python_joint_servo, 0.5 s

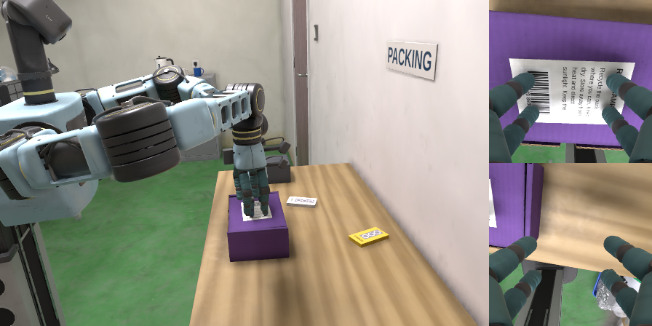R joints 108 44 -101 101 -77 89 -34, 474 -171 199, 0 0 -100, -1 -100 0, 60, tips 19 -38 131, 19 38 131, -19 39 131, -19 -38 131. L joints 105 5 -120 70 -66 70 -40, 524 8 99, 1 0 -100, -12 -99 0, 64, tips 19 40 131, 19 -40 131, -19 -40 131, -19 40 131. Torso joints 651. Base. Camera 322 -915 548, 18 93 -33, 97 -21 -7
right.servo_j([1.886, 0.768, -1.771, 1.766, -1.348, 1.547, -0.592])
right.gripper.move(0.060)
right.move_thumb(0.019, -0.038, 0.131)
right.move_index(0.019, 0.038, 0.131)
right.move_middle(-0.019, 0.039, 0.131)
right.move_ring(-0.019, -0.038, 0.131)
left.servo_j([1.825, 0.089, -2.088, 1.223, -1.147, 1.214, -0.704])
left.gripper.move(0.064)
left.move_thumb(0.019, 0.040, 0.131)
left.move_index(0.019, -0.040, 0.131)
left.move_middle(-0.019, -0.040, 0.131)
left.move_ring(-0.019, 0.040, 0.131)
torso.move(0.651)
base.move(0.000, 0.000, 0.000)

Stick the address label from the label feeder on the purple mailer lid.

right.servo_j([1.888, 0.769, -1.770, 1.770, -1.348, 1.548, -0.590])
right.move_middle(-0.019, 0.038, 0.131)
left.servo_j([2.039, 0.285, -2.056, 1.528, -1.092, 1.280, -0.633])
left.gripper.move(0.065)
left.move_thumb(0.019, 0.041, 0.132)
left.move_ring(-0.019, 0.041, 0.131)
